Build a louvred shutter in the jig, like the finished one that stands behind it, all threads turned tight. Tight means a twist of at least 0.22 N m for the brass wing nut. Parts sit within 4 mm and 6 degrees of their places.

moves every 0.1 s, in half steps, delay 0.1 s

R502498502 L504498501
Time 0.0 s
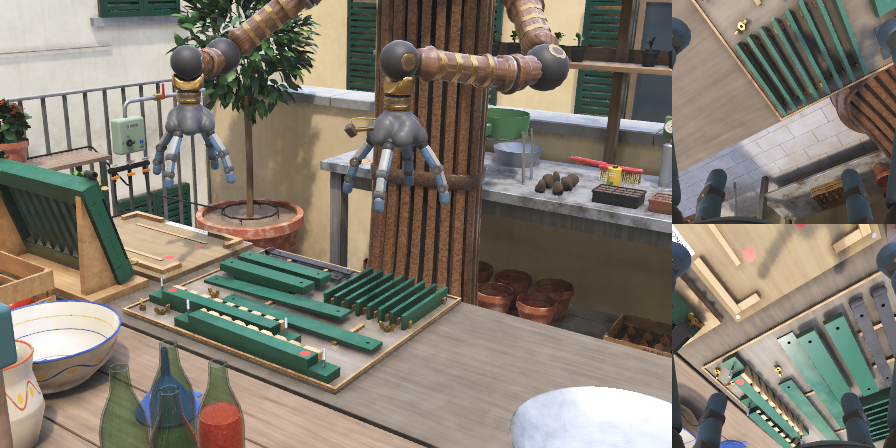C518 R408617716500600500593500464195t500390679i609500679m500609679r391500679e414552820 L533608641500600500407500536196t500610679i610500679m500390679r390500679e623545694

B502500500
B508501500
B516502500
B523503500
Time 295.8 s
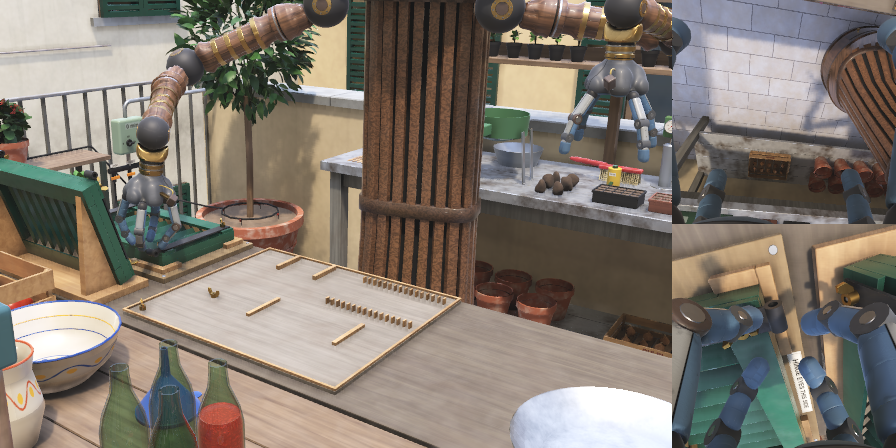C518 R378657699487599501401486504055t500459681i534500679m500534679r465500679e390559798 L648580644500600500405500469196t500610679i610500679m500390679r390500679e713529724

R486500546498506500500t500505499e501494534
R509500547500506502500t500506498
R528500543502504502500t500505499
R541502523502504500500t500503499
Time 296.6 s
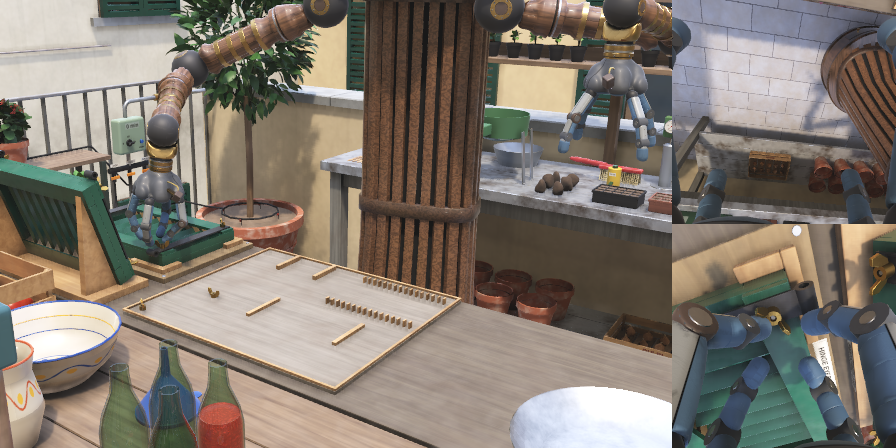C518 R383657706486599502402486514044t500471677i535500679m500534679r465500679e392561807 L647580645500600500405500469196t500610679i610500679m500390679r390500679e713529723

R483500464500506500500t500492503e496502460
R469502482498506500500t500492503e497498478
R460502505498506500500
R467498527498506500500t500501500
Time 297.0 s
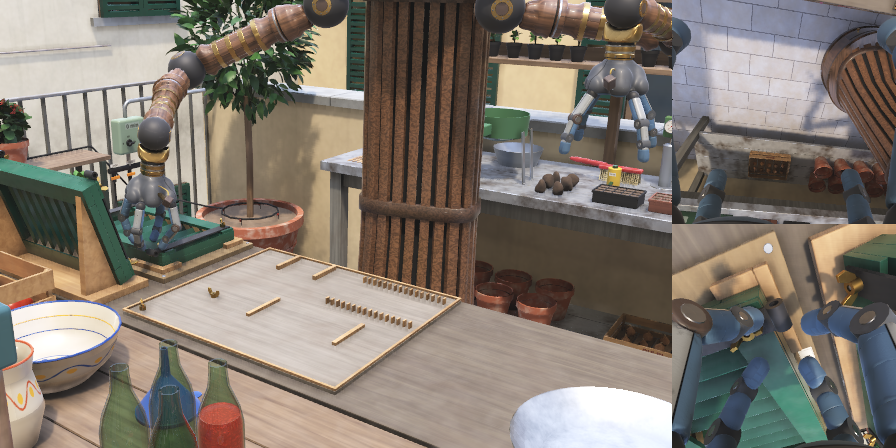C518 R378658700487599503403486518054t500460680i535500679m500534679r465500679e391561799 L648580644500600500405500469196t500610679i610500679m500390679r390500679e713529723

R480498543500508500500t500504499
R503500548500508502500t500505499
R525500547500506500500t500506498
R540500529500504500500e505504520
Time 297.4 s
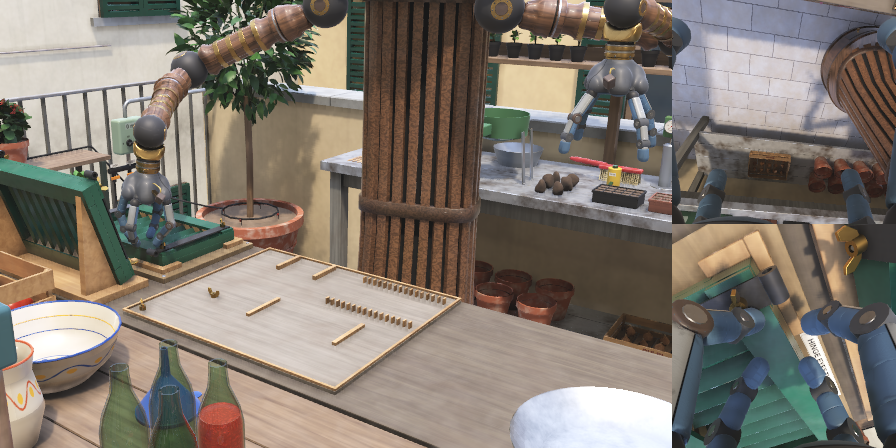C518 R376658707486599503404486525051t500464680i535500679m500534679r465500679e391561805 L648580645500600500405500469196t500610679i610500679m500390679r390500679e713529724

R544502512502502500500
R533502502502502500500
R516502498t500496501
Rt500495502
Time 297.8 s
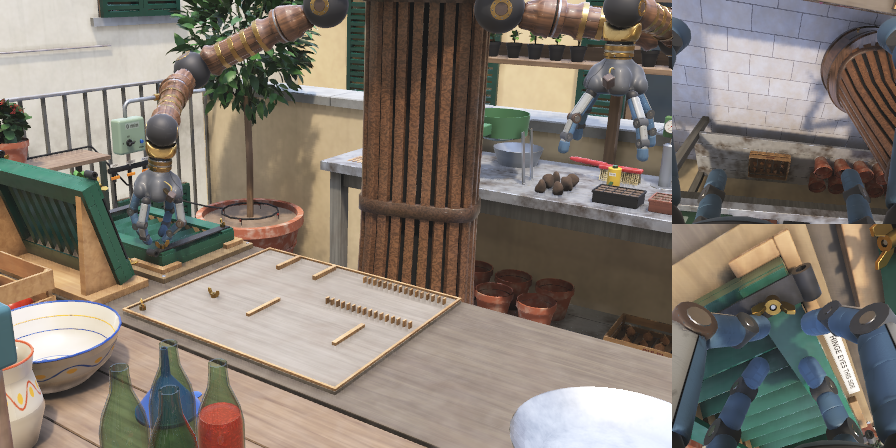C518 R382658710486599504405486528045t500469677i535500679m500534679r465500679e392562809 L647580645500600500405500469196t500610679i610500679m500390679r390500679e713529723

Rt500494502
hold
Rt500493503
hold
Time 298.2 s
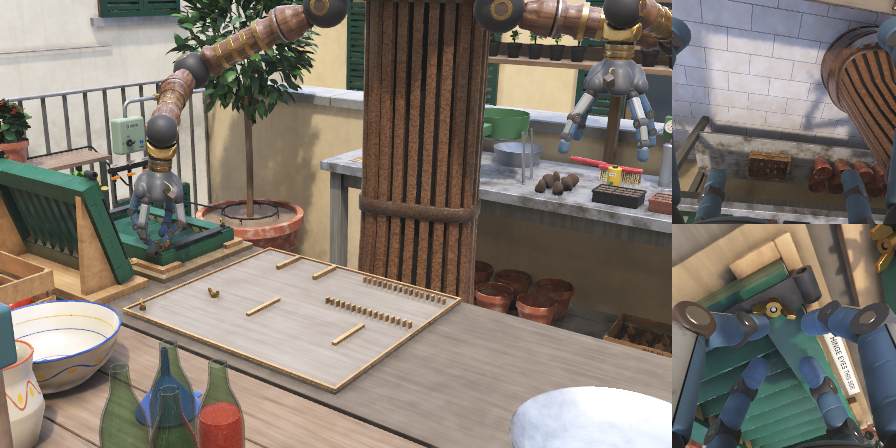C518 R382658710487599504405486528047t500468678i535500679m500534679r465500679e392562808 L648580645500600500405500469196t500610679i610500679m500390679r390500679e713529723

Rt500493503
Rt500494502
hold
hold
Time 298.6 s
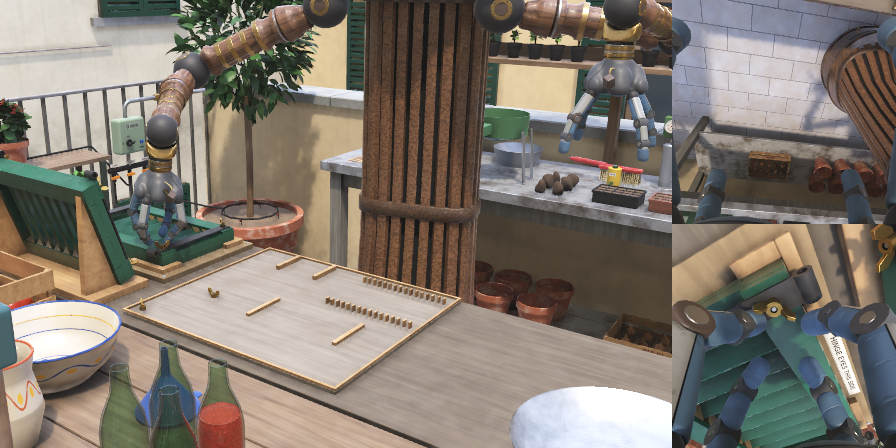C518 R382658710487599504405486527050t500464679i535500679m500534679r465500679e392562808 L648580645500600500405500469196t500610679i610500679m500390679r390500679e713529723

hold
R504492499t500506500i495500500m500494500r505500500
R504486499t500513499i489500500m500488499r511500500
R504478501t500511499i492500500m500492500r509500500
R502476502t500508497i490500496m500489496r510500496
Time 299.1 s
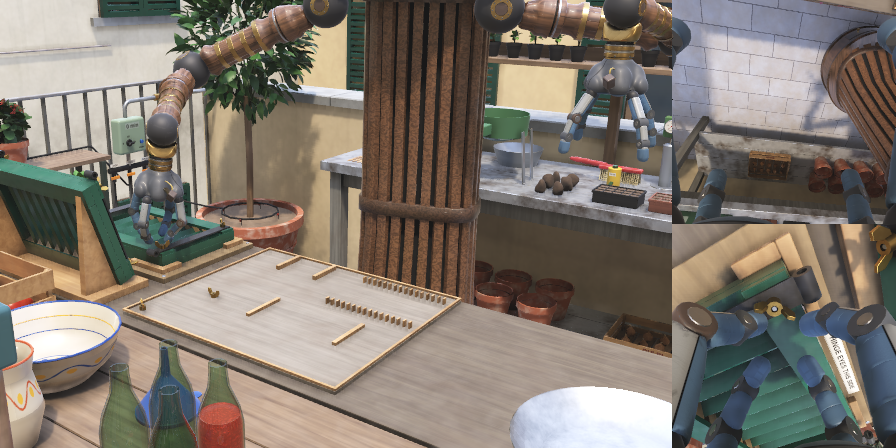C518 R382656710487599504405486527042t500469680i531500679m500530679r469500679e392562808 L648580645500600500405500469196t500610679i610500679m500390679r390500679e713529723

R500476502t500515492i477500488m500477488r522500488
R501476504t500501500i499500500m500499500r501500500
R500476502t500506498i493500497m500493497r508500497e494486499
R500478502t500510495i487500492m500487492r513500493e494484497
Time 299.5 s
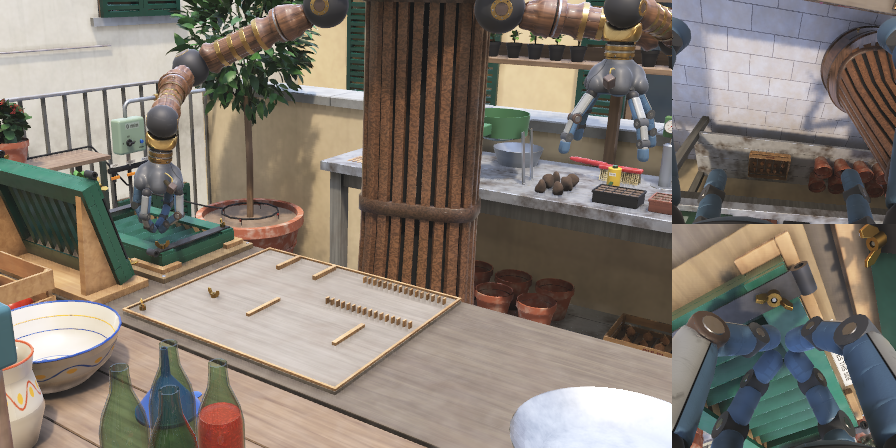C518 R383651710487599504405486527010t500483674i514500673m500512673r486500672e392560809 L648580645500600500405500469196t500610679i610500679m500390679r390500679e713529724

R500486502t500497501i504500502m500503502r496500502
Rt500501499i497500499m500497499r502500499
Rt500491505i511501507m500512507r489501507
Rt500499502i502500502m500502502r498500502
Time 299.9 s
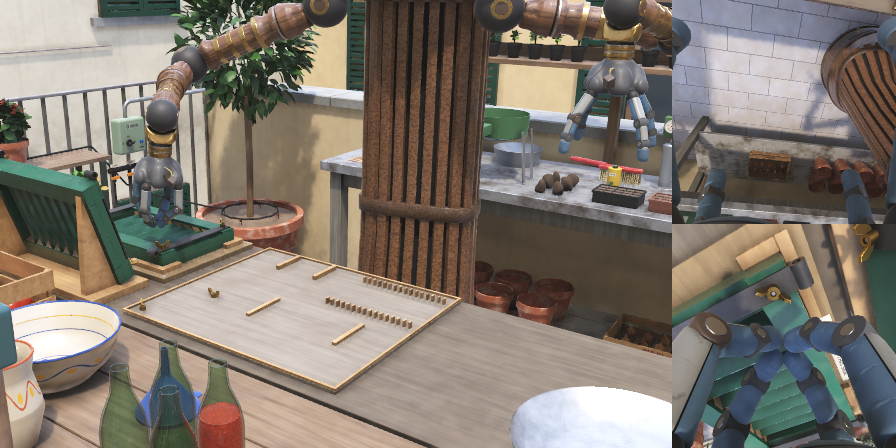C518 R383648710487599504405486527012t500482675i515500674m500514674r485500674e391558809 L648580645500600500405500469196t500610679i610500679m500390679r390500679e713529723

R502498502t500495504i507500505m500507505r493500505
R516498496t500498501i502500501m500502501r498500501
R532496485500500498500t500506497i491500496m500491496r509500496
R557494474t500502501i500500501m500500501r500500501
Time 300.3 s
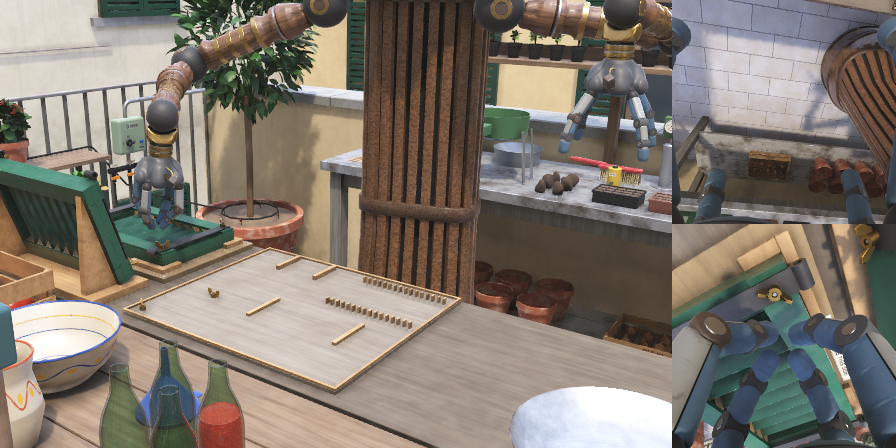C518 R384648709487599504405486527021t500479678i520500678m500519678r480500678e391558809 L648580645500600500405500469196t500610679i610500679m500390679r390500679e713529724

R580494463500502498500t500504499i495500498m500494498r505500498e500518458
R593494457499502496500t500509495i488500493m500487492r512500493e501520449
R597494454497502496500t500499501i503500502m500504502r497500502e506524445
R594496453497502496500e510526438
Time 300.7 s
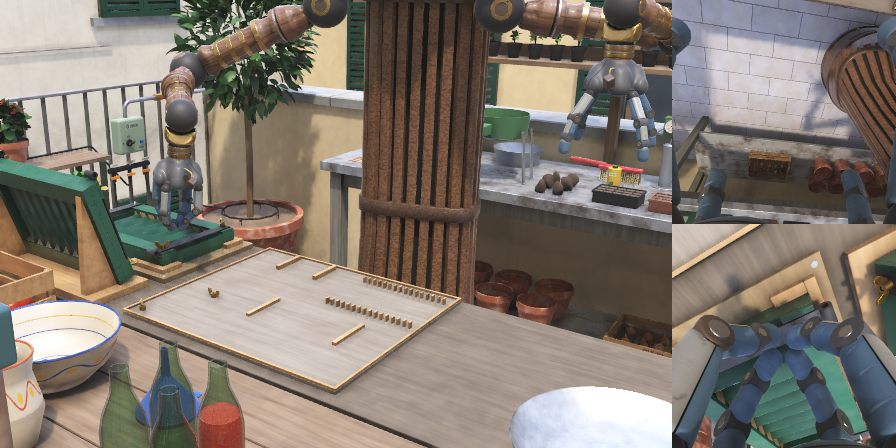C518 R400647701489599503405488528008t500484676i513500675m500512675r486500675e391562801 L648580645500600500405500469196t500610679i610500679m500390679r390500679e713529723

R588498447499502494500e510526430
R563506431499502494500r497500502e513524419
R533512415497504494500e516518413
R492522414497504494500e514510423
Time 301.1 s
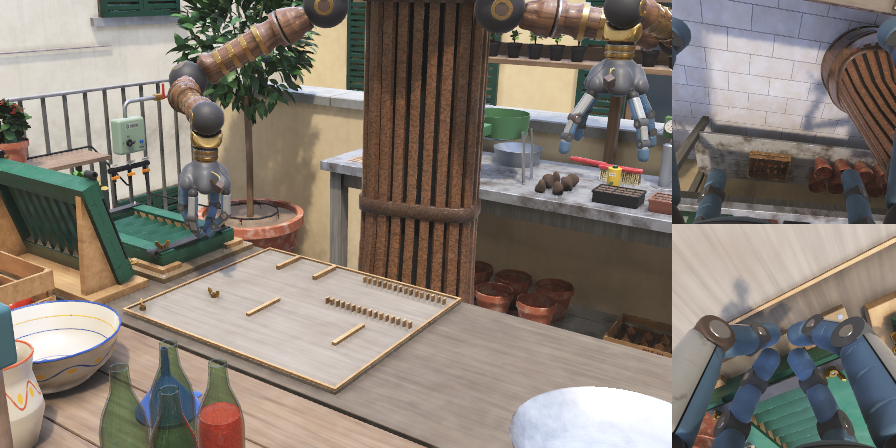C518 R418647688492600503405491530018t500481679i519500679m500519679r481500679e394567785 L648580645500600500405500469196t500610679i610500679m500390679r390500679e713529723

R453526420497502494500e509502434
R429526427e508498442
R422526432495502497500e508494444
R420526434495502497500e510492442
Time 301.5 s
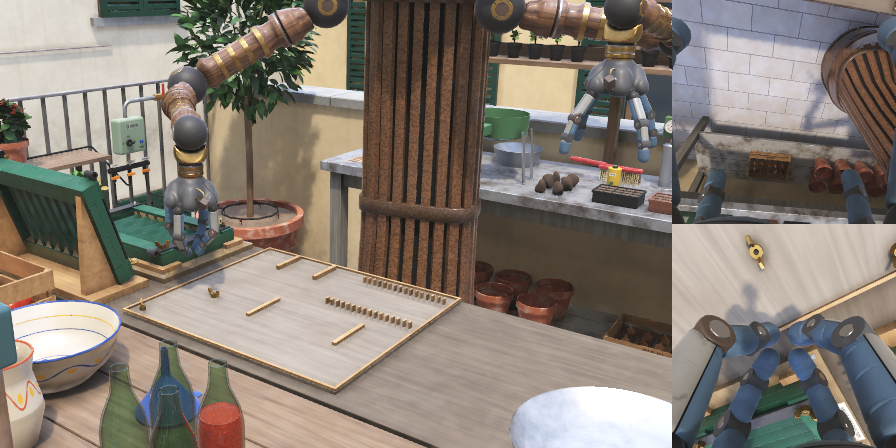C518 R411653669496600503405495532018t500481679i519500679m500519679r481500679e396568769 L648580644500600500405500469196t500610679i610500679m500390679r390500679e713529724

R420526434495502497500e513490436
R420526434e519490431
R425528440496502499500e523492430
R448528459
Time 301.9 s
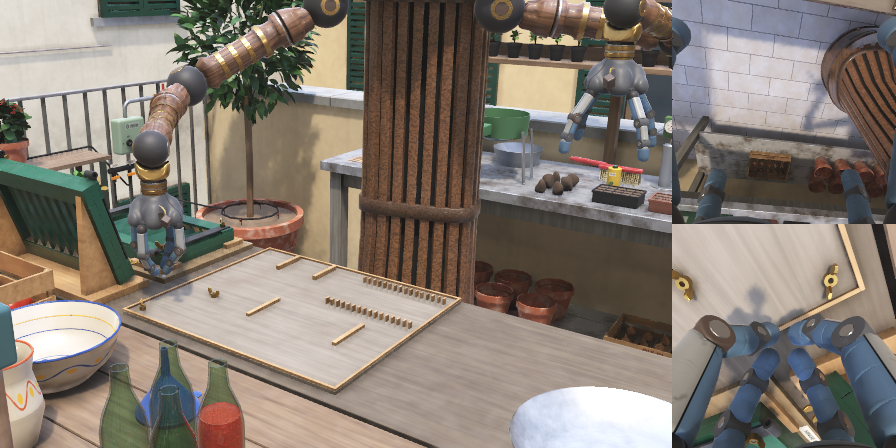C518 R395659654500600502406499534018t500481679i519500679m500519679r481500679e399566755 L648580645500600500405500469196t500610679i610500679m500390679r390500679e713529724

R469524480
R483512496
hold
hold
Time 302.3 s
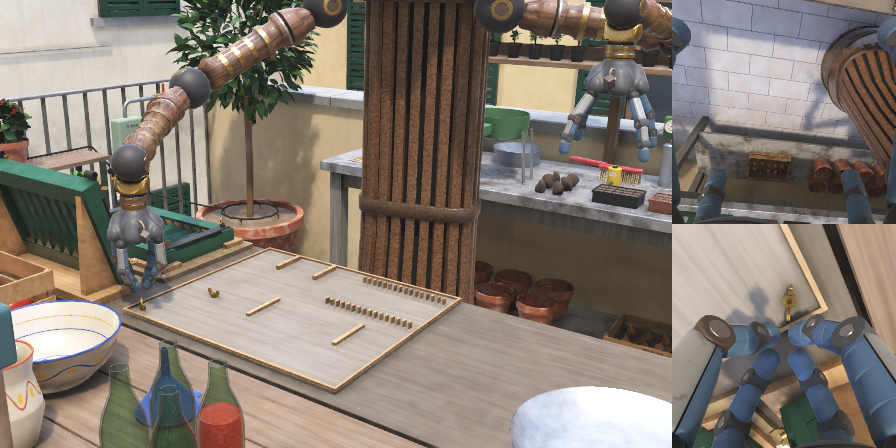C518 R388664647501600501406500535019t500481679i519500679m500519679r481500679e403566747 L648580644500600500405500469196t500610679i610500679m500390679r390500679e713529724

R498500502
R501502496
R511510474500504500500
R520520455500508500500
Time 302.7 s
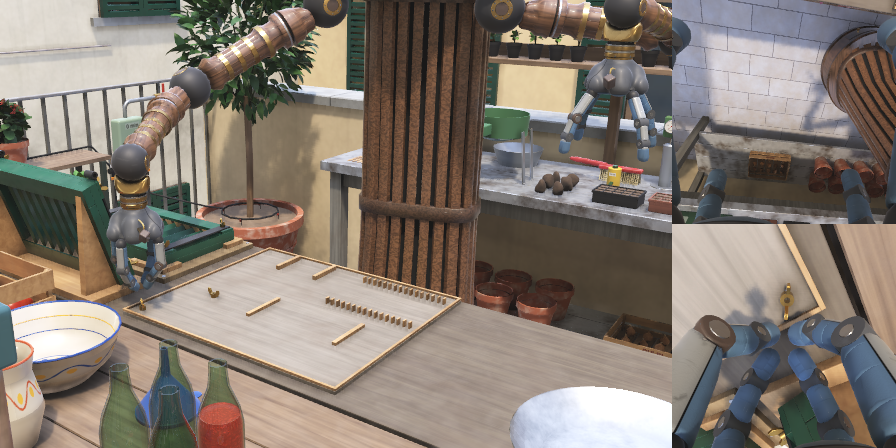C518 R387664647500600500406500534019t500481679i519500679m500519679r481500679e403566747 L648580645500600500405500469196t500610679i610500679m500390679r390500679e713529724

R516528468500506500500
R507528489
R500526502
R499522506498500500500
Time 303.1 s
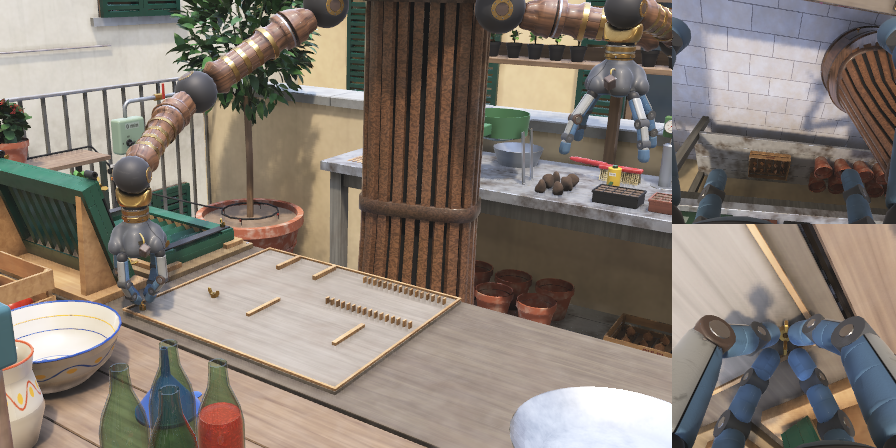C518 R390670640500600501408500538019t500481679i519500679m500519679r481500679e409568738 L648581644500600500405500469196t500610679i610500679m500390679r390500679e713529724

R497516506
R498510502
hold
hold
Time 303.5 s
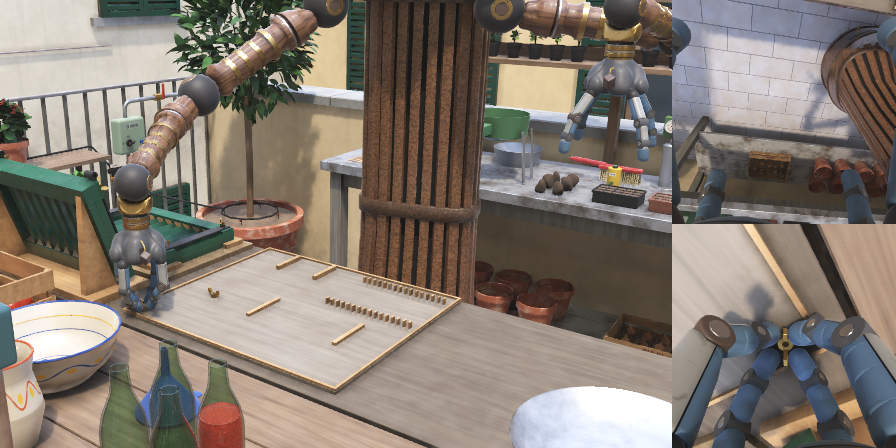C518 R390674640500600500408500538019t500481679i519500679m500519679r481500679e410570737 L648580645500600500405500469196t500610679i610500679m500390679r390500679e713529724

hold
hold
hold
hold
hold
